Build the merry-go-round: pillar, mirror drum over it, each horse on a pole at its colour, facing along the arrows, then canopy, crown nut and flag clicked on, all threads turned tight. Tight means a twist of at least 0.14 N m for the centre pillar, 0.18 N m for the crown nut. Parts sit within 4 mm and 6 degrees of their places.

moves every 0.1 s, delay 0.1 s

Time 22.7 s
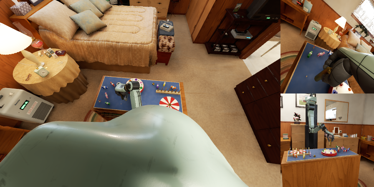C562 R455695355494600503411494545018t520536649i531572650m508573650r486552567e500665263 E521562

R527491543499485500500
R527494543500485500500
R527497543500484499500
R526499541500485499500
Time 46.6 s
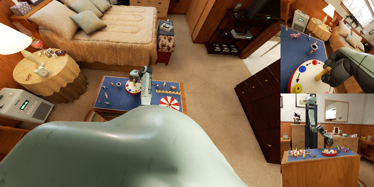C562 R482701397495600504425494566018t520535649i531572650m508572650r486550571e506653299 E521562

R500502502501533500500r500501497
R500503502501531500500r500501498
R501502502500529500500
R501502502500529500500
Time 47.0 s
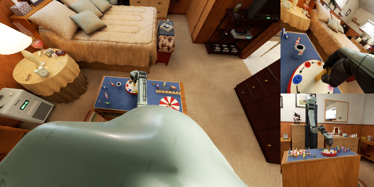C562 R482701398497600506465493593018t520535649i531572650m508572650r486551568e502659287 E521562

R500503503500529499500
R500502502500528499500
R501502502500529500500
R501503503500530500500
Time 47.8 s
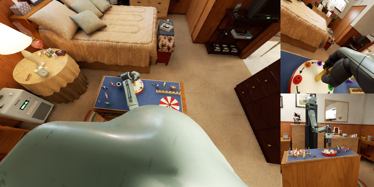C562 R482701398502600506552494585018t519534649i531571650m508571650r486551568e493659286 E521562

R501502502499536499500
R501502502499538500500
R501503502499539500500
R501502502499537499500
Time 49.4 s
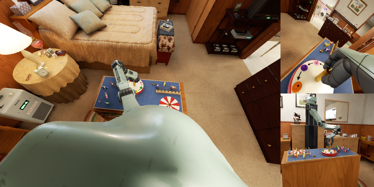C562 R482701398506600500600494497022t519532649i531573650m508574651r486551568e478634319 E521562

R500503501500469500500t500496500i500504500m500504500
R500503501500465500500t500499500i500504500m500504500r500499503
R500504501500461500500t500502500m500503500r500499506
R500503501501460500500t500504500i500502500r500498509
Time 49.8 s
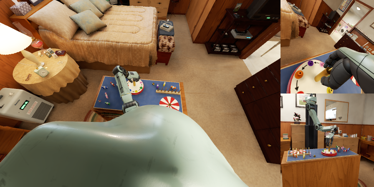C562 R482701398506600502589494546031t519528648i531578650m507578650r486550569e483649303 E521562

R500503501501463501500m501501500r500499507
R500503501500465501500r500499505
R500503502500466500500r500500503
R500503502501468501500
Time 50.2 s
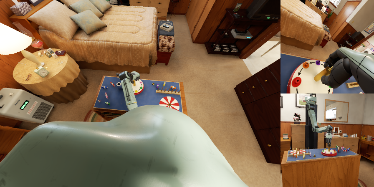C562 R482701397504600505551494586029t519532648i531579650m508580650r487548578e491657288 E521562

R500503502501470501500
R500503502500470501500t500501500
R500503502499470501500
R500502502500471501500
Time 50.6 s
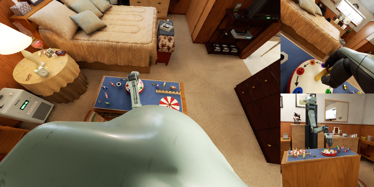C562 R482701398501600506506494600028t519532648i531579650m508580650r486549579e497660283 E521562

R500502502500471501500
R500503502500471501500
R500503502499471501500
R500503502499470501500
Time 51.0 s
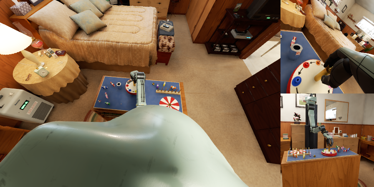C562 R482702397499600506463494593028t519532648i531579650m508580650r486549579e501660285 E521562

R500502503499469501500
R501502502499468501500t500501500i500499500m500498500
R501502502499465501500t500504500i500496500m500495500
R501503502499463501500m500495500
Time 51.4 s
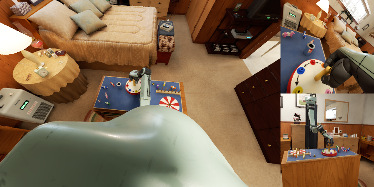C562 R482702397496600505424494565027t519533648i531579650m508579650r486549579e505655295 E521562

R500502503499462501500t500501500i500496500m500495500
R500502503499464501500t500498500i500496500m500498500
R500502503498470500500i500496500m500500499
R500502503498483500500t500505499i499500500m500498499
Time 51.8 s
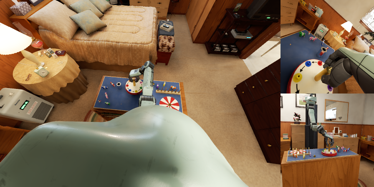C562 R482702397494600502401494516022t520533649i531574650m508574650r486549579e509644312 E521562

R501502503499494500500t501512498i499497499m499494498r500500497
Rt501517496i499495498m499492498
Rt501512497m500494498r500500496
Rt501512497i499494498m500493497r500500497
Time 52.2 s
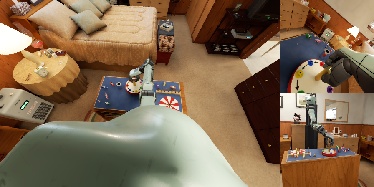C562 R482702397494600501400494506019t520536648i530574650m508573650r486549577e509639319 E521562

Rr500500497
R500502502500504500500r500500497
R500502502500516500500r500501497
R500502502500528500500
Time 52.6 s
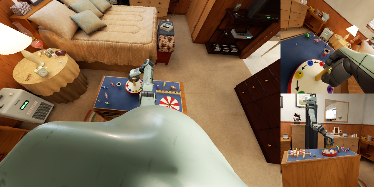C562 R482702397494600501401494512019t520535649i530573649m508573650r487549573e509639317 E521562

R500501501500535500500r500501497
R499502501500538501500t501514496i499494498m500492497r500501497
R500502502501537501500t501516496i499493498m500491497r500501497
R500501502501535500500t502518495i499493498m499490496r500501498
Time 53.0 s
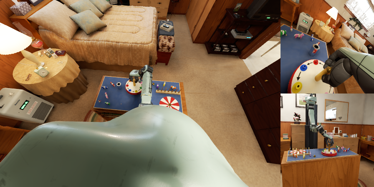C562 R482702397495600503420494560019t519535649i530573649m508573650r486550569e507652301 E521562

R500502502500534500500r500501499
R500502502500532500500
R500502502500530500500
R500502503501529499500
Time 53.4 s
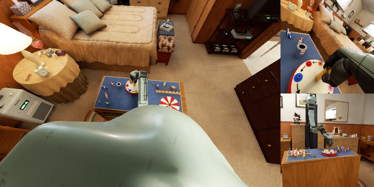C562 R482702397497600505460494591018t519536649i530573649m507573650r486551567e503658288 E521562

R500501503501528499500
R500502503500528500500
R500502503500529500500
R500502503500530499500
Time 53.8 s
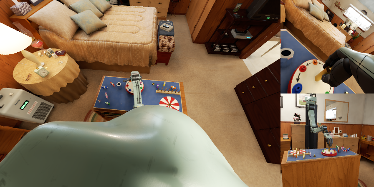C562 R482702397499600506502494600018t519535649i530573649m507572649r486551567e499660283 E521562

R500502503500530499500
R500502503500531500500
R501502503500532500500
R501502503499534499500
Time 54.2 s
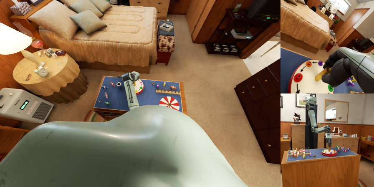C562 R482702397502600506547494588018t519535649i530573649m507572649r486551567e494659285 E521562

R501502503499536499500
R501502503499538499500
R501502503499538500500
R501501503499539500500
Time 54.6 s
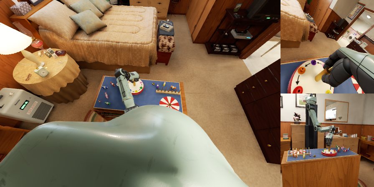C562 R482702397505600504586494551018t519535649i530573649m507572649r486551567e486653296 E521562

R501501502498536499500
R501502503498531499500
R501502503499529500500
R501502503499527500500
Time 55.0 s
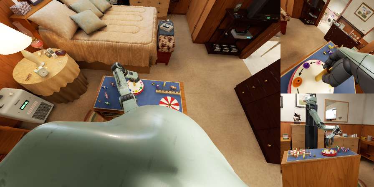C562 R482702397506600501600494502018t518535649i530572649m507572649r486551567e479641312 E521562

R501503505498524500500
R500503505499519501500t502511497i500496499m500495498
R500503505t501502500i500499500m500499500
R501503505498498500500t501499500i500501500m500500499
